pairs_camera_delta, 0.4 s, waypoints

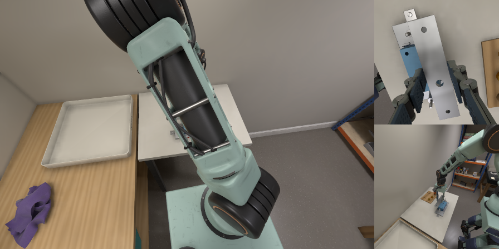R 18 -60 763, 0 57 82, -16 -81 56, 37. Base. Camera 713, 0 -56 -83

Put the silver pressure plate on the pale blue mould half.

position x=+2 y=+11 z=-5 rotation rx=+0.0 ry=+0.1 rz=+0.2 grip=-9
